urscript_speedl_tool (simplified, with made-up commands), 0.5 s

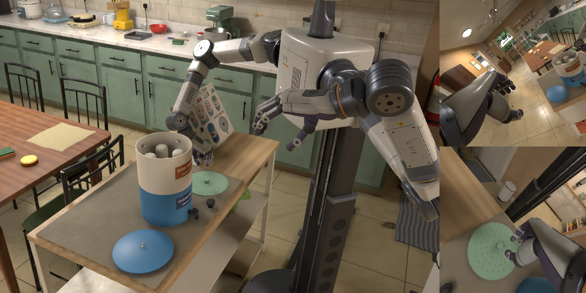R -48 861 1387, 0 100 1, 99 0 -12, 11, tips 15 28 123, 15 66 124, 6 43 73, -10 40 65, -21 39 59. L 123 344 665, -37 91 17, 83 41 -39, 50, tips 15 -14 125, 21 -79 125, 4 -79 125, -13 -80 121, -27 -82 110. Base. Camera 1776, 1 49 87, 100 -3 0

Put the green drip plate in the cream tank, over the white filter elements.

right: speedl(in_tool([0.001, 0.028, 0.044, 0.00, 0.00, 0.00]), a=5)
right: rq_move(201)
right: set_thumb([0.000, 0.000, 0.000])
right: set_index([0.000, 0.000, 0.000])
right: set_middle([0.000, 0.000, 0.000])
right: set_ring([0.000, 0.000, 0.000])
right: set_little([0.000, 0.000, 0.000])
left: speedl(in_tool([0.000, 0.000, 0.000, 0.00, 0.00, 0.00]), a=5)
left: rq_move(123)
left: set_thumb([0.000, 0.000, 0.000])
left: set_index([0.000, 0.000, 0.000])
left: set_middle([0.000, 0.000, 0.000])
left: set_ring([0.000, 0.000, 0.000])
left: set_little([0.000, 0.000, 0.000])
set_base([0.000, 0.000, 0.000])
